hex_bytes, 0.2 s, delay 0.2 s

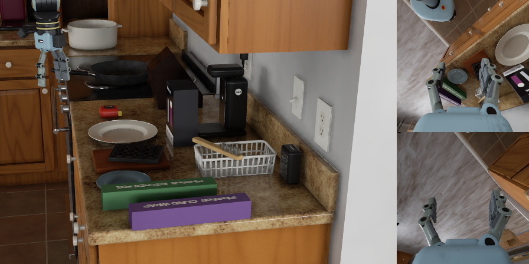R -526 576 1170, 0 100 0, 53 0 85, 104. L -408 504 1828, 3 100 -1, 48 0 88, 74. Camera 1676, 1 34 94, 100 -2 0

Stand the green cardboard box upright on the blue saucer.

8008008008008008000005B67C67AF81A77371E49E
